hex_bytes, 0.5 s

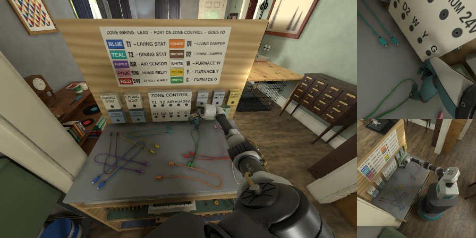R 112 609 646, 3 100 -2, -49 3 87, 17, tips 17 25 106, 17 69 108, 6 44 74, -10 40 66, -21 39 59. Base. Head -33 39. Camera 1513, 0 64 77, 100 0 0

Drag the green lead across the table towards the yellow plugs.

76E8B98407B882E91BD3B800800800800800800800800800800800800800800800800800800800800
